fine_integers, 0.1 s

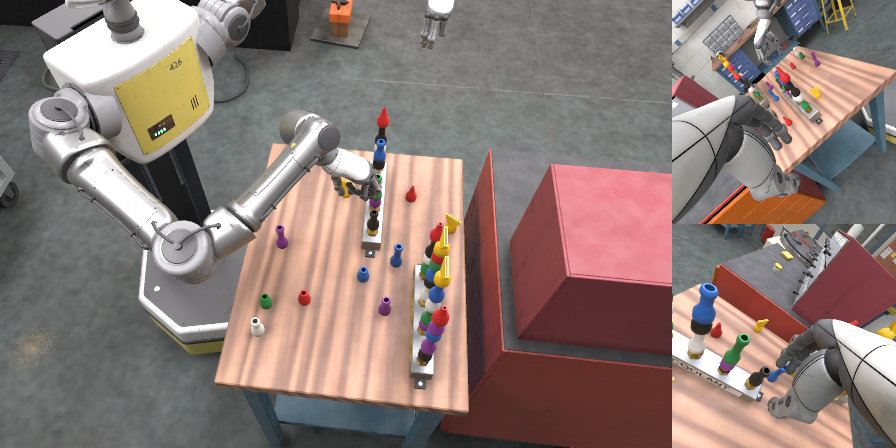R 560 143 215, 1 0 -100, 87 49 1, 41, tips 14 22 134, 26 80 136, 7 79 135, -11 43 71. L 439 638 298, 0 0 -100, -37 93 0, 42, tips 14 -21 134, 26 -80 135, 6 -80 135, -11 -43 71. Base. Camera 987 -465 1196, -34 43 -83, 78 62 0
56000,14340,21480,15816,27080,96,4135,1386,2188,13406,2589,7952,13566,722,7934,13535,-1074,4314,7075,43878,63843,29775,5934,-30841,0,4217,1380,-2139,13388,2603,-7956,13521,646,-7996,13531,-1059,-4341,7101,0,0,0

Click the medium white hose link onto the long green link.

55652,8697,20086,15828,27106,-60,4134,1410,2194,13409,2587,7971,13569,727,7957,13565,-1078,4314,7092,43858,63902,29726,5935,-30849,-7,4200,1401,-2082,13388,2600,-7960,13519,644,-8000,13528,-1060,-4324,7109,8,-14,1
